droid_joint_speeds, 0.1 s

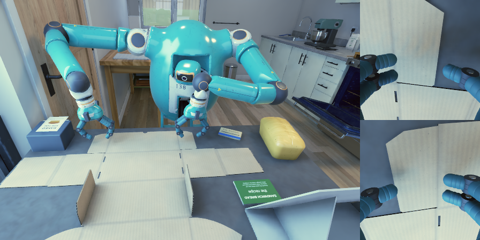R joints 32 98 -43 121 93 -63 -57, 324 -389 33, -1 13 -99, 0 99 13, 55, tips 0 -37 134, 12 36 135, -12 36 135. L joints 70 29 -64 115 67 -93 4, 327 -19 34, -1 -13 -99, -1 99 -13, 56, tips 0 37 135, 12 -36 136, -12 -36 136. Torso joints 474. Base. Camera 988 -137 498, -86 10 -50, 9 100 4

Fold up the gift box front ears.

[-0.01, -0.12, -0.05, -0.13, -0.11, -0.03, -0.08, 0.56, 0.000, 0.000, 0.000, 0.000, 0.000, 0.000, 0.000, 0.000, 0.000, -0.06, -0.03, -0.10, -0.04, -0.13, 0.03, 0.04, 0.55, 0.000, 0.000, 0.000, 0.000, 0.000, 0.000, 0.000, 0.000, 0.000, 0.000, 0.000, 0.000, 0.00]
